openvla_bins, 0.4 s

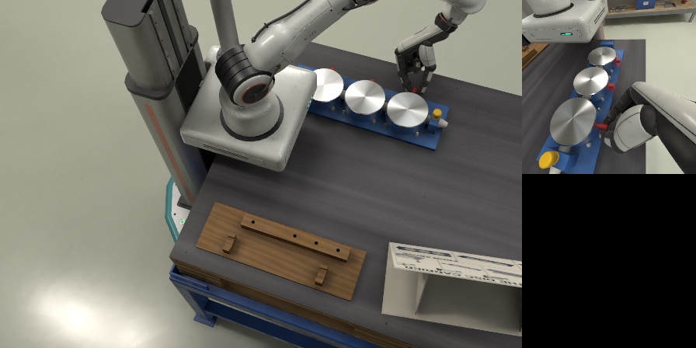R 446 -251 1810, 8 91 40, -83 -16 53, 3, tips 22 46 176, 23 77 179, 9 64 90, -14 61 81, -31 59 73. Base. Camera 1748, -9 -43 -90

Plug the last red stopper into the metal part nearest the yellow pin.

124 136 125 128 128 128 0 128 128 128 128 127 128 128 127 129 128 128 128 128 128 129 128 128 128
